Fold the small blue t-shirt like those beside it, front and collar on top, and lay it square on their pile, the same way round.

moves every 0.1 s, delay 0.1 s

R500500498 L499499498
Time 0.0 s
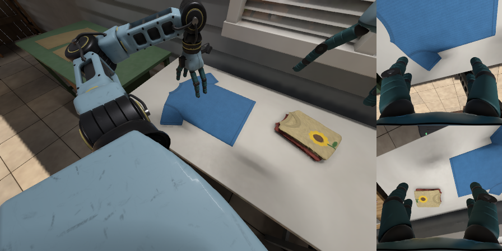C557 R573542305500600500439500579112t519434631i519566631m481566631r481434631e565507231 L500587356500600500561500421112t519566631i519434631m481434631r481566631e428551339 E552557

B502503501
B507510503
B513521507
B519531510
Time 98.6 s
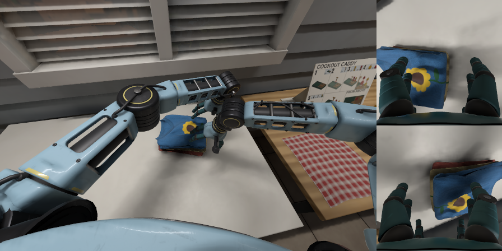C552 R517620322478596520403476510112t518434631i519566631m481566631r481434631e597550281 L519619355479596516597523490112t518566631i519434631m481434631r481566631e467557305 E508552

R502478496497500496500 L480462501495499493500
R503475495496500495500 L476460501494499492500
R505473495496499495500 L471462502494499492500
R506473494495499495500 L468468502495500493500
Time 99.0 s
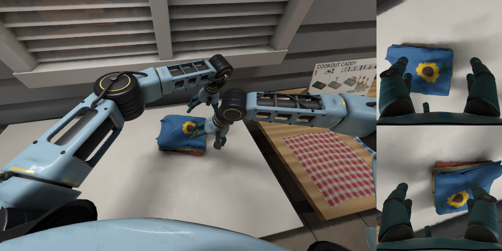C552 R518612321483597516402481511112t518434631i519566631m481566631r481434631e596547281 L513608355486598511598515489112t518566631i519434631m481434631r481566631e457552309 E508552

R507474493495499495500 L465476501496500495500
R508477493495500495500 L463482499497500497500
R509479492496500495500 L462486497498499498500
R511482492496500495500 L461488495498499499500
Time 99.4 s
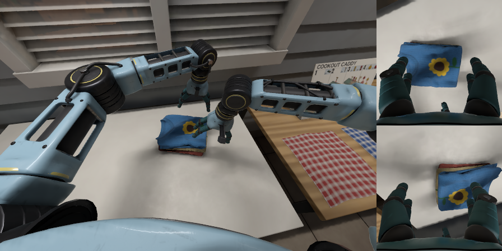C552 R521604319488599511402487511112t518434631i519566631m481566631r481434631e596543281 L503600356492599507599509489112t518566631i519434631m481434631r481566631e443548311 E508552

R511484491497499496500e503490496 L459489493498499499500
R513486490497499497500e506490494 L457489491498500499500e459501495
R514487490 L456489489
R516488489498500498500 L454491486499500499500
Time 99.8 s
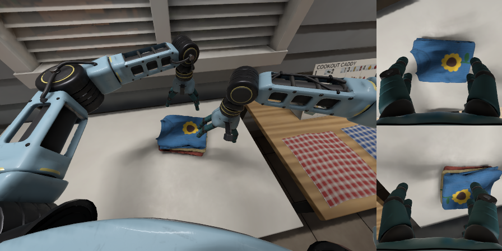C552 R525600316492599507401491511112t518434631i519566631m481566631r481434631e597540279 L490597354494600505599507489112t518566631i519434631m481434631r481566631e430548311 E508552

R517488489498500498500 L453492484498500499500
R519488488498500497500 L451493482498500499500
R520489487 L449493481498500499500
R522490487498500498500 L448493479498500499500
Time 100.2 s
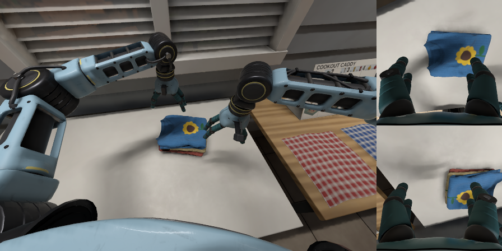C552 R530596313494600505401493511112t518434631i519566631m481566631r481434631e601539276 L474594349495600504599505489112t518566631i519434631m481434631r481566631e414548307 E508552

R523491486498500498500 L446494477498500499500
R525491486498500498500 L445495475498500499500
R526492485498500498500 L443496474498499499500
R526493485498500498500 L442497472498499499500
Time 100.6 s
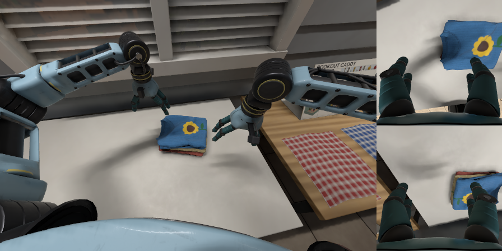C552 R538593309496600504401495511112t518434631i519566631m481566631r481434631e607539270 L457592342497600503599503489112t518566631i519434631m481434631r481566631e399549298 E508552

R526495485498500497500 L442497472498500499500
R526496486 L445498473498500499500
R524497487498500498500 L450498475
R521498488 L457499478
